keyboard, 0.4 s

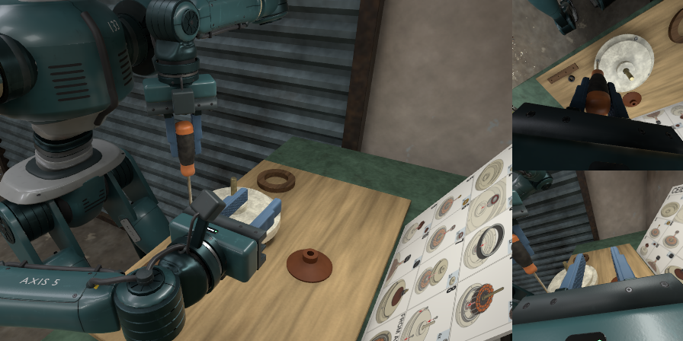R 3 296 433, 50 0 86, 86 0 -50, 44. L -122 284 585, 0 100 0, 95 0 30, 29. Base. Camera 1318, 0 49 87, 100 0 0

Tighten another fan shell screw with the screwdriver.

L> r7 q24 x29
